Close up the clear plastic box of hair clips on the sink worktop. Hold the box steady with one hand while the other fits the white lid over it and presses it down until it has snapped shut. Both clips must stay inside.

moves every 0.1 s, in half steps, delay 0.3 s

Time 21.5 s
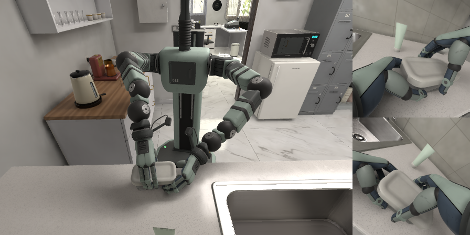C532 R478612340517598495506494400078t514493604i518584605m503582605r490583602e445552432 L486619340409541493494503600056t513495604i520426605m506427606r491464547e577573410

L500498502500500500500
hold
hold
hold
Ri499489502r500498500 L500498504
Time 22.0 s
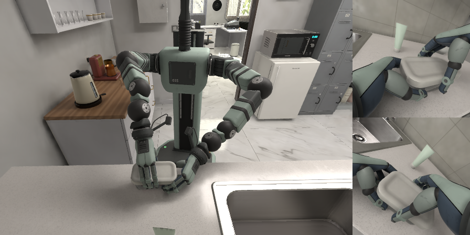C532 R479611339517598495506494400078t514493604i518584605m503582605r489583602e445551432 L486618340409541493494503600056t513495604i520426605m506427606r491464547e578572410

hold
L500498502
hold
Ri499490502 Lt498486499
R498500502t500507502i500495501m500498500r500499500 Lt499493500i500505500m500504500
Rt500499500i500499500m500501500r500501500 Lt501500500i500499500m500500501
R498500504i500501500 Lt500501500m500499500
R498500504m500501500r500501500 L498498504t500501500
Rt500502501i500500501m500501500r500501500 Lt500501500i500499500m500499499
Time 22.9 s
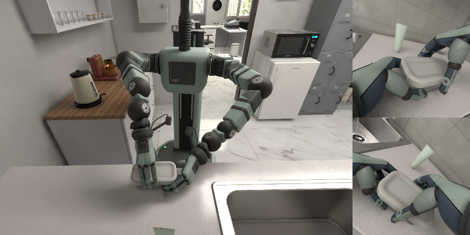C532 R479612339517598495506494400080t514491604i518585605m503582605r489583602e445551432 L486618340409541493494503600057t513495604i520425605m506426606r491464547e578572410

Rt500501501i500500501m500502500r500502500 Lt500502500i500499500m500499500
R500496504t500498499i500503499m500507500r500506500 L504498504t500505500i500495500m500494500r500500501
R500490504t499494496i499506497m500512497r500509498 L510500505t499508500i500492500m500492500r500501504
R500476504t499491495i499507496r500508497 L524500507t499510499m500490499r500501504
R500462504t499495497m501505497 L538496506500502500500t500509499i500495500m500490500r500501503
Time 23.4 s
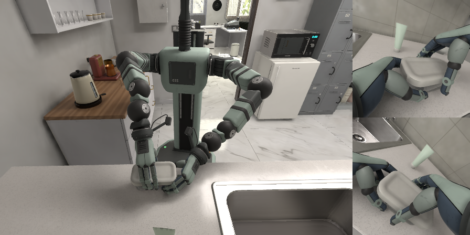C532 R479612339517598495506494400081t514489603i518589604m503584606r489586602e445551432 L486618340409541493494503600062t513498604i520423605m506424606r491464547e578572410

R500442504t501500500i500505497 L556492505t500506499i500495499r500501503
R498424504 L572490506r500501505
R498414504i500503498 L579490508
R498414504 L575490508
R500430504t499500500 L558494507m499500499
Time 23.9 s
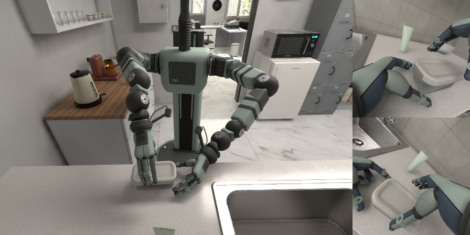C532 R479602339517598495506494400081t513483600i517593603m504595602r489595599e447548433 L496618341409541494495503600081t513510603i520412605m506410606r491466552e584571412

R498452504 L538496506
R496474504 L518496503
hold
R498498504 L500498502
hold
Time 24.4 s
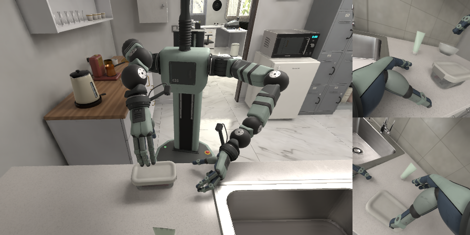C532 R479584339517598495506494400081t513484600i517593603m504595602r489595599e452541436 L512616342409541494495503600081t513511603i520411604m505410605r491466556e596569418

hold
hold
hold
R496502506
hold
hold
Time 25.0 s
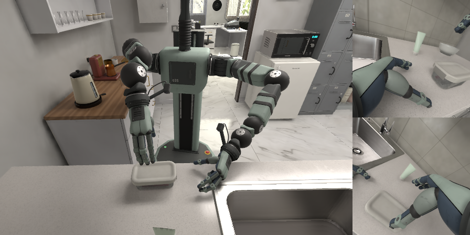C532 R479584339517598495506494400081t513484600i517593603m504595602r489595599e453540436 L512616342409541494495503600081t513511603i520411604m505410605r491466556e597569418

hold
hold
hold
hold
hold
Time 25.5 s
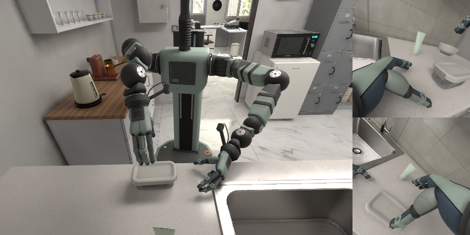C532 R479584339517598495506494400081t513484600i517593603m504595602r489595599e452540436 L512616342409541494495503600081t513511603i520411604m505410605r491466556e597569418

hold
hold
hold
hold
hold
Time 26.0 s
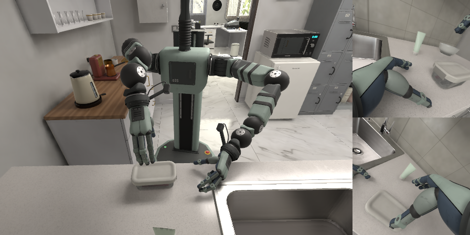C532 R479584339517598495506494400081t513484600i517593603m504595602r489595599e452540436 L512616342409541494495503600081t513511603i520411604m505410605r491466556e597569418

done
